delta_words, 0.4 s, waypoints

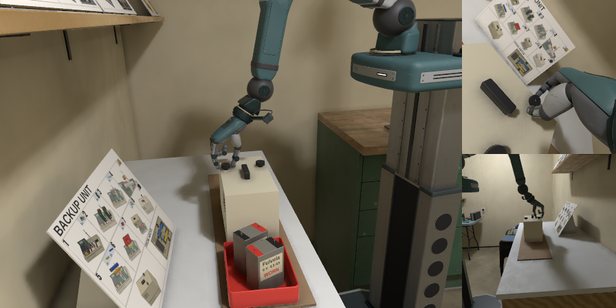R -35 402 1009, -1 100 2, -96 -1 -27, 16, tips 16 26 124, 15 69 125, 6 44 70. Camera 587, -2 35 94, 100 5 0

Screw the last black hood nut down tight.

R right 0 tipaway 0 close 6t499505500i500495500m500499504
